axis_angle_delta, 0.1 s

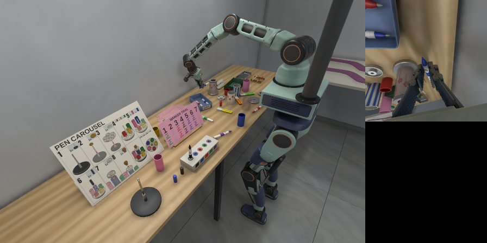R 652 -115 831, 2 -52 -86, 100 -3 4, 13. Base. Camera -157 963 1491, 56 -57 -60, -75 -65 -8

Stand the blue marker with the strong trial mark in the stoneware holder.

position: 0.8 2.2 4.9; rotation: 0.77 -0.51 -0.38 8.0; gripper: 0.0
